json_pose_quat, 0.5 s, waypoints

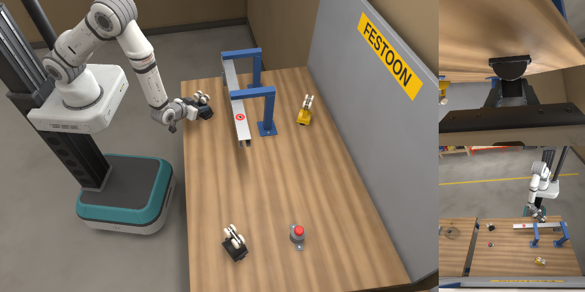R 535 63 851, 46 74 -49, -85 53 0, 35. Base. Camera 792 -815 1714, -14 61 -78, 99 15 -6
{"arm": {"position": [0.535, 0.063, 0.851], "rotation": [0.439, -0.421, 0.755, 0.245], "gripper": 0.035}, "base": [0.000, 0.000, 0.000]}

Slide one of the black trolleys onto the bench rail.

{"arm": {"position": [0.541, 0.047, 0.879], "rotation": [0.446, -0.406, 0.761, 0.238], "gripper": 0.024}}
